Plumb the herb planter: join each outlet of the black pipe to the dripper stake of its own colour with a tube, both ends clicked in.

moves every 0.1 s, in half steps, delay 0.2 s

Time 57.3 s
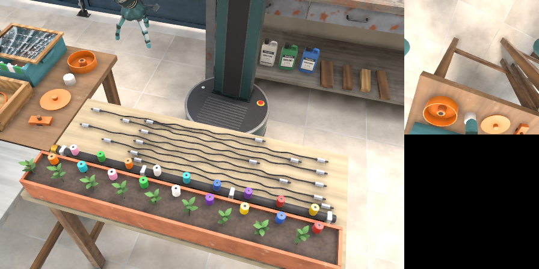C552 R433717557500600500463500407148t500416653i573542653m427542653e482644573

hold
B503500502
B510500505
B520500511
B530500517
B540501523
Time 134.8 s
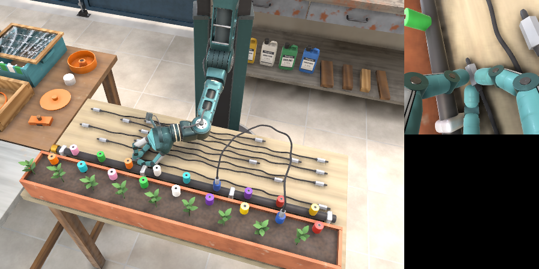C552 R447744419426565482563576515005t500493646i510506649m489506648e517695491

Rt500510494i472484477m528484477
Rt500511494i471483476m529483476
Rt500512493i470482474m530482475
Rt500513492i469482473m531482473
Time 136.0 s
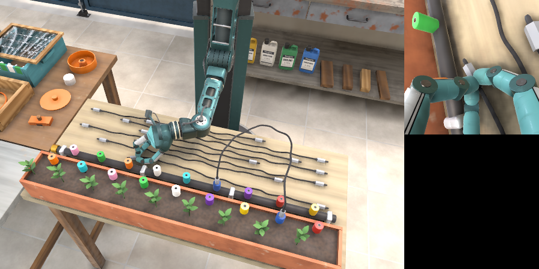C552 R447739419427565481563576515000t500501644i510506650m489506650e518696493

R502430486463528463500t500519485i462478460m538478460
R504446485461530457500i461477459m539477459
R505458486462528454500t500520484i460477457m540477457
R507464485462528451500
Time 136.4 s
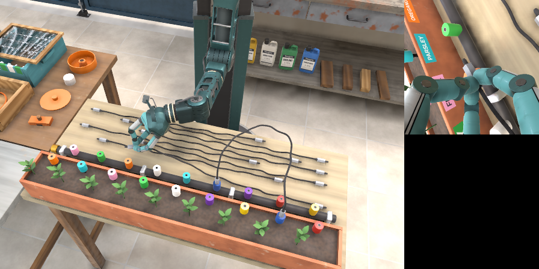C552 R448721417436574477577564492000t500501644i510506650m490506651e517695492

R510464483464526450500t500521482i459476454m541476454
R514466482467522447500
R517470483469520444500t500522481i458476452m542476452
R522476479472516441500t500523480i458476451m542476451
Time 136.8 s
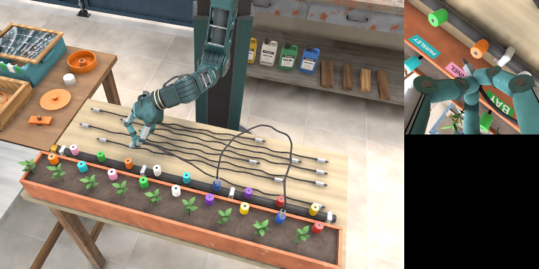C552 R450713413459584465588527461000t500501644i510506651m490506651e513693484

R526484478475510439500i458475450m542475450
R531498478479506436500t500524479i457475448m543475448
R534514478483506436500
R530528480488506442500
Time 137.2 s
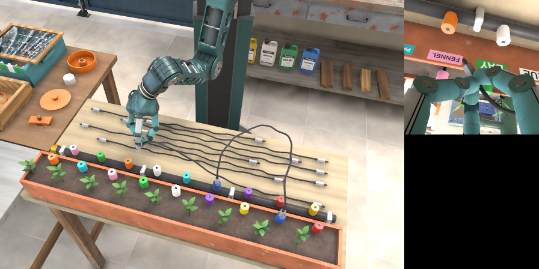C552 R455708409491585448584479449000t500501644i510506651m490506651e505690478

R525538487492506451500
R517548493495504466500
R508550497497502482500
R504532499500502493500
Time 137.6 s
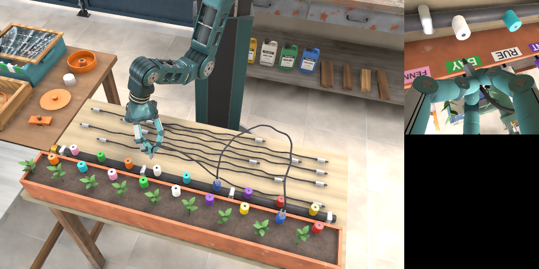C552 R463713404522576439564441450000t500501644i510506651m490506651e498688477

hold
hold
hold
R498508501498500497500
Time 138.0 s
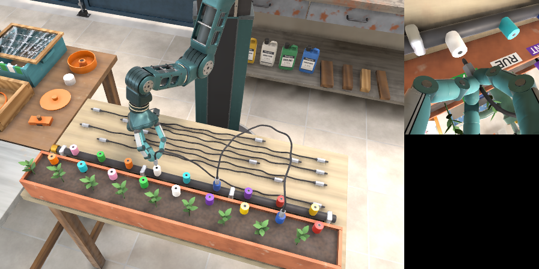C552 R464720404528573438557435450000t500501644i510506651m490506651e498688478

R497516500497500492500
R498516501498500494500
R498514501
R500514500
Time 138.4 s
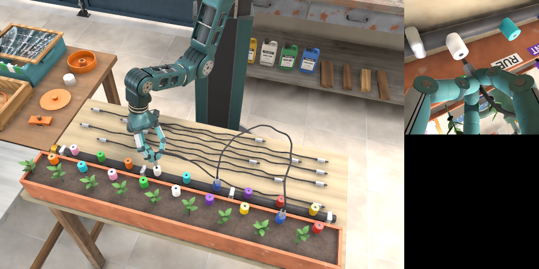C552 R464722404530572437556433450000t500501644i510506651m490506651e498688479

R500512500
R500512503
R500516503
R500520503
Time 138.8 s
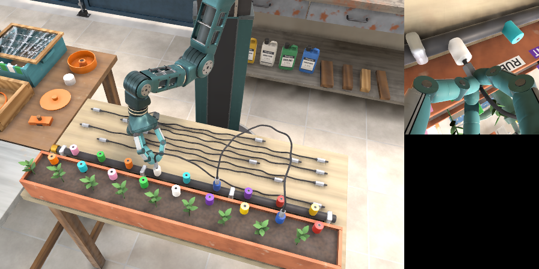C552 R464724404531571437555433451000t500501644i510506651m490506651e498689479

R498520501
R500524503
R500528503
hold
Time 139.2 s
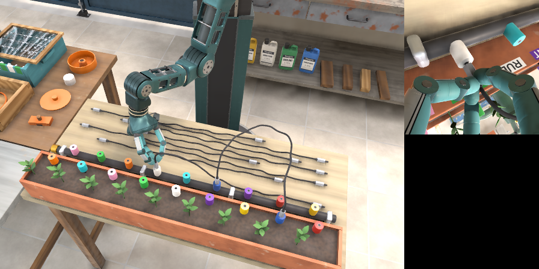C552 R464725404531570436555432452000t500502644i510506651m490506651e498689480

hold
R500518503
hold
Rt500522480
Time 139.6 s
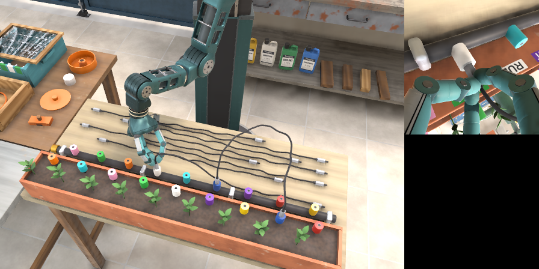C552 R464727404531570436555432452001t500503643i510506651m489506651e498689480

R500508500503500500500t500514489i464479464m536479464
R500500500501500502500t500496502i484491489m516491489
R498498504t500477509i507504501m494504501
R494496509498500501500t500476509i511506502m490506502
R485486533i512507502m489507502
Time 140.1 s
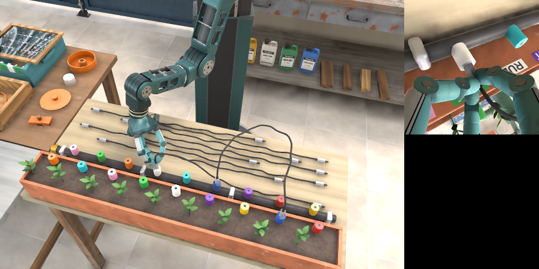C552 R463726404531570436556432452000t500500644i510506651m489506651e498689480

R478478558499500498500i507504501m493504501
R503480572498508487500t500498500i502501500m498501500
R540490572496516474500t500499500i499500500
R584506555497524462500m501499500
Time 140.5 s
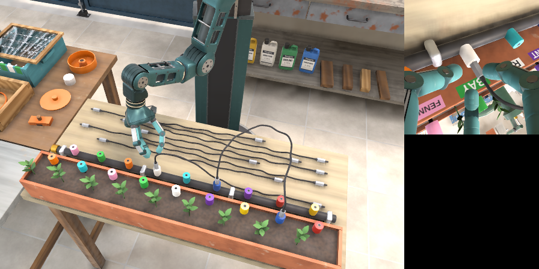C552 R460723413531569435554431453030t500478653i521512653m479512653e498690484

R619518535500530453500
R634524521502530449500
R632526515507528448500
R634524514511526447500
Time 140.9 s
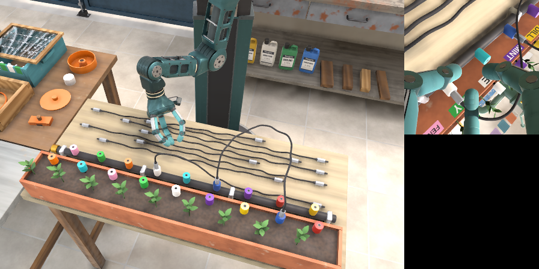C552 R481725423536558427522418446030t500477653i520512653m480512652e509695496

R634522514515524449500
R635518516520522449500
R635516516524520448500
R634512514530520446500
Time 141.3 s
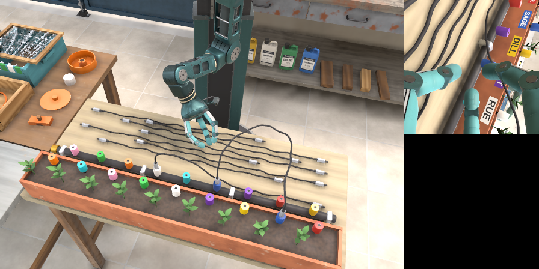C552 R510729425541550424479423439029t500477653i520512653m480511652e523697508

R633510512534522445500
R626506507537522449500
R617504501540524449500
R600502494541528451500
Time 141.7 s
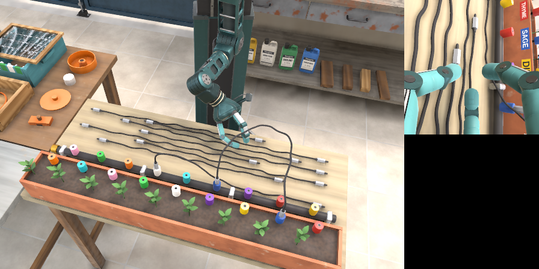C552 R539731428548549427443454432029t500477653i520512653m480511652e527696518

R586500489539532452500
R573500484539534455500
R560500481540534456500
R549500479540536456500
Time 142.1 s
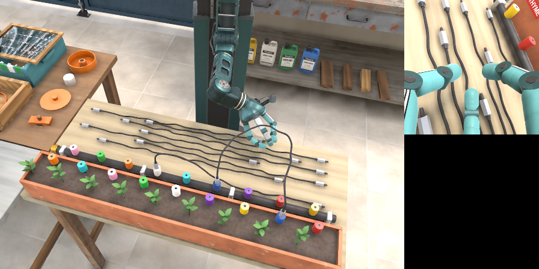C552 R560732427550552431420498441029t500477653i520512653m480511652e524695522

R542502477541536458500
R537504473541536458500
R532506469541538458500
R526508468542536459500
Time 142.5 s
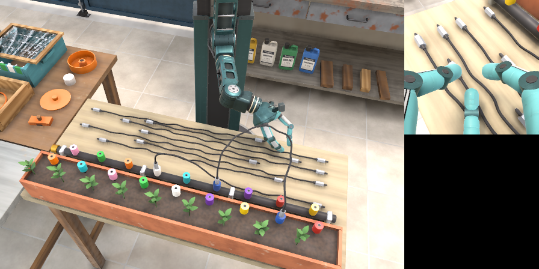C552 R570732422549557434413539469029t500477653i520512653m480511652e521695520

R523510466543536461500
R516512461543536461500
R513516456543536461500
R512518442540536463500
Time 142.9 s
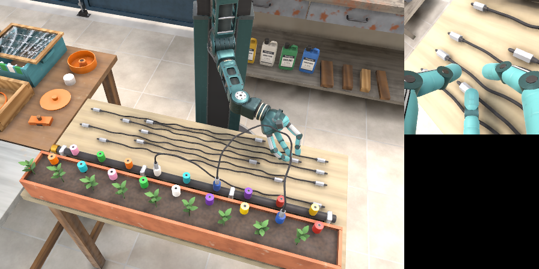C552 R576734415550562439427568510029t500477653i520512653m480511652e520696516

R513518426536532469500
R515510412523520481500
R517502408
R517500418500502500500
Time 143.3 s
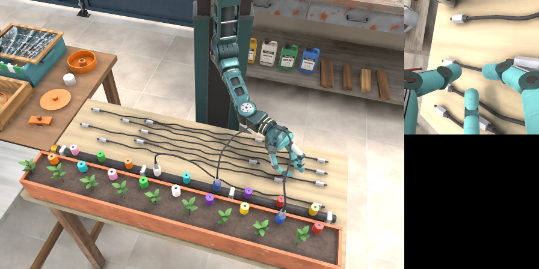C552 R578738402553565445453576545029t500477653i520512653m480511652e522697505

R514500438
R505498466
R500498490
hold
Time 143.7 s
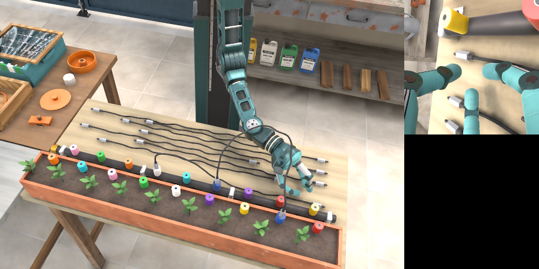C552 R582738385553565445455576547029t500477653i520512653m480511652e527694487

hold
R517498485500502500500
R535502470
R539516465
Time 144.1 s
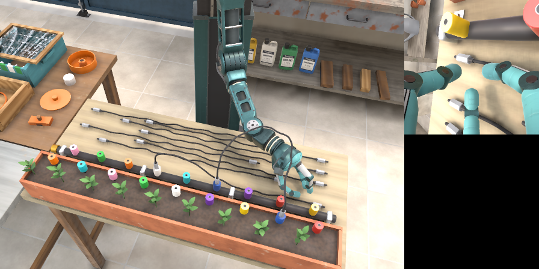C552 R582738385552565445455576547029t500477653i520512653m480511652e527694486

R532528469
R522526476
R514518485
R505508494
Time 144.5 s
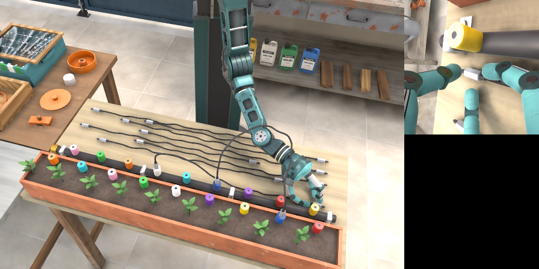C552 R589742378552565445455576547029t500477653i520512653m480511652e532691476

Rt500503500i498499500m502499500
R500504500t500504498i495497498m504497498
Rt500513494i484491492m515491492
R500504500t500525486i470483479m530483479
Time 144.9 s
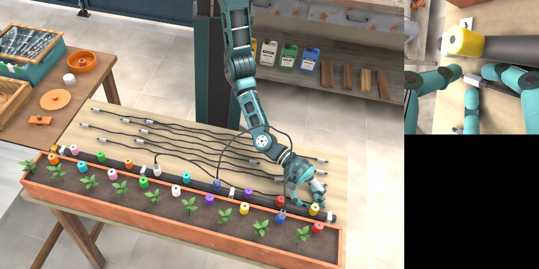C552 R590743376552565444455576547026t500479652i519511652m482511652e533689472

Rt500526484i469482474m531482474
R500502500t500519488i470483474m531482474
Ri470482472m531482472
Rt500515490i469482471m532481470
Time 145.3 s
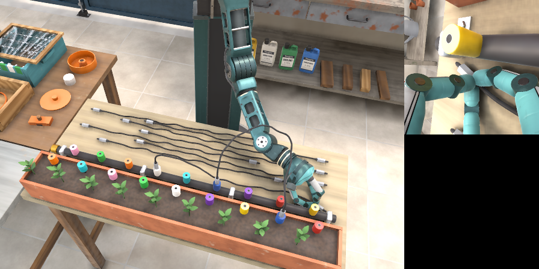C552 R590744376552565445455576547000t500497643i509505648m490506648e534689472

Rt500517489i467481469m533481468
Rt500517488i467481468m534480467
Rt500518487i466480466m535480465
Rt500519486i465480464m536479463
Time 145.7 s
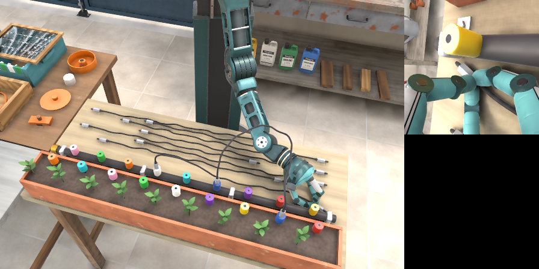C552 R590744376552565445455576547000t500497644i509505649m491505649e534688471

Rt500520485i464479463m537479462
hold
R500496500t500511493i473484476m527484476
R500490500t500495503i491495494m509495494
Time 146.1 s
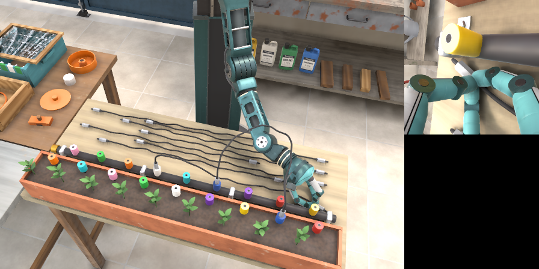C552 R590744376552565445455576547000t500499643i508504649m492504649e534688472

Rt500480508i510506503m490506503
Rt500479508i513507504m487507504
hold
Ri506503502
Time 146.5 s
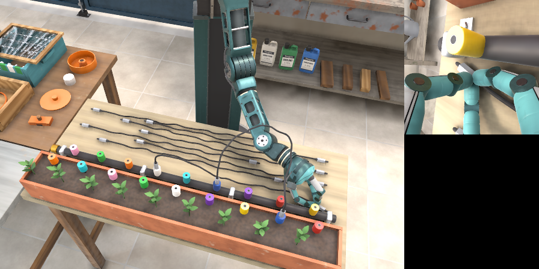C552 R590743376552565445455576547009t500487649i511506650m489506650e533689472

Rm498501500
hold
hold
hold
